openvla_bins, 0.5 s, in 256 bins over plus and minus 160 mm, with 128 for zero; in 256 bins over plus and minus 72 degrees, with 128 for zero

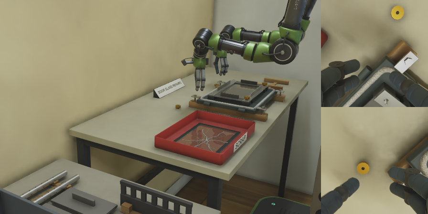R 347 -203 2126, 1 97 25, 36 23 -90, 38, tips 0 -29 145, 12 27 146, -12 27 147. L 179 -98 1720, 0 96 27, -8 -27 96, 38, tips 0 28 145, 12 -27 147, -12 -27 147. Base. Camera 578, 2 -95 -32

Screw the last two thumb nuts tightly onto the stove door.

119 140 141 128 130 129 78 128 128 128 128 128 128 128 128 128 74 159 152 127 109 121 77 128 128 128 128 128 128 128 128 128 128 128 128
